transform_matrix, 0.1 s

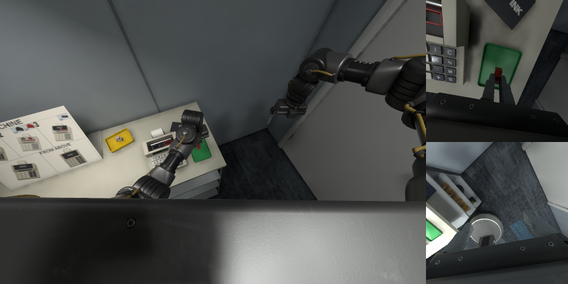R 560 -311 991, 0 0 -100, 0 -100 0, 110. L 497 82 874, 1 -1 -100, 38 -93 1, 11. Camera 115 0 1603, 48 1 -88, 1 -100 0
right matrix: 1.000 0.000 0.000 0.560 0.000 -1.000 0.001 -0.311 0.000 -0.001 -1.000 0.991; gripper: 0.110
left matrix: 0.925 0.379 0.006 0.497 0.379 -0.925 -0.009 0.082 0.002 0.010 -1.000 0.874; gripper: 0.011

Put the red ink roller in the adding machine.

right matrix: 1.000 -0.001 0.000 0.560 -0.001 -1.000 0.001 -0.311 0.000 -0.001 -1.000 0.991
left matrix: 0.846 0.534 0.007 0.501 0.534 -0.846 -0.007 0.111 0.002 0.010 -1.000 0.894; gripper: 0.000
